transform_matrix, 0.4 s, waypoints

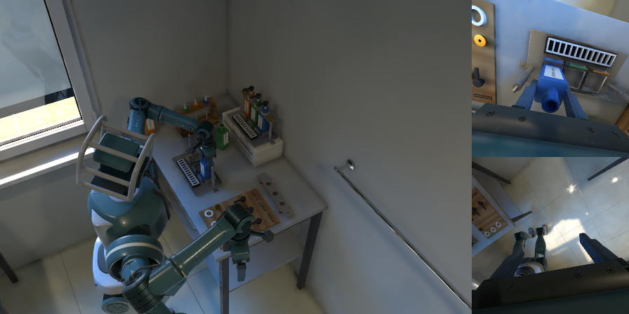R 362 -316 472, 0 0 -100, 0 -100 0, 110. L 346 425 117, 0 1 -100, -34 94 1, 49. Base. Camera 230 -1006 1640, 12 68 -72, 99 -16 1
right matrix: 1.000 0.000 0.000 0.362 0.000 -1.000 0.000 -0.316 0.000 0.000 -1.000 0.472; gripper: 0.110
left matrix: -0.940 -0.342 -0.004 0.346 -0.342 0.940 0.005 0.425 0.002 0.006 -1.000 0.117; gripper: 0.049
base: 0.000 0.000 0.000

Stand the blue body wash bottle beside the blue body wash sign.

left gripper: 0.064
